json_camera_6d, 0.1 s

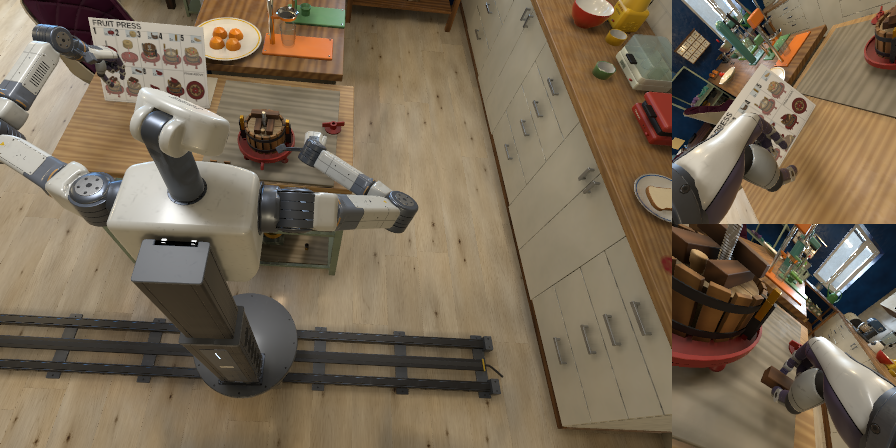R -93 -263 1416, -7 30 95, 7 -95 30, 9, tips 15 29 124, 15 62 125, 7 44 63, -10 41 57, -22 42 51. L -721 -474 1270, -8 51 86, -51 72 -47, 16, tips 15 -25 124, 15 -69 126, 6 -44 74, -10 -40 66, -21 -39 59. Base. Camera 2023, 8 -51 -86
{"right": {"position": [-0.093, -0.263, 1.416], "rotation": [-0.995, -0.087, -0.041, 0.070, -0.951, 0.300], "gripper": 0.009, "thumb": [0.015, 0.029, 0.124], "index": [0.015, 0.062, 0.125], "middle": [0.007, 0.044, 0.063], "ring": [-0.010, 0.041, 0.057], "little": [-0.022, 0.042, 0.051]}, "left": {"position": [-0.721, -0.474, 1.270], "rotation": [0.856, 0.475, -0.204, -0.511, 0.718, -0.474], "gripper": 0.016, "thumb": [0.015, -0.025, 0.124], "index": [0.015, -0.069, 0.126], "middle": [0.006, -0.044, 0.074], "ring": [-0.010, -0.040, 0.066], "little": [-0.021, -0.039, 0.059]}, "base": [0.000, 0.000, 0.000]}

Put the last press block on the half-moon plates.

{"right": {"position": [-0.114, -0.292, 1.368], "rotation": [-0.995, -0.087, -0.041, 0.071, -0.951, 0.299], "gripper": 0.000, "thumb": [0.016, 0.039, 0.121], "index": [0.017, 0.052, 0.123], "middle": [0.007, 0.045, 0.063], "ring": [-0.010, 0.041, 0.057], "little": [-0.021, 0.041, 0.051]}, "left": {"position": [-0.721, -0.474, 1.270], "rotation": [0.856, 0.474, -0.205, -0.511, 0.718, -0.474], "gripper": 0.016, "thumb": [0.014, -0.025, 0.124], "index": [0.015, -0.069, 0.126], "middle": [0.006, -0.043, 0.074], "ring": [-0.010, -0.040, 0.066], "little": [-0.021, -0.039, 0.060]}, "base": [0.000, 0.000, 0.000]}
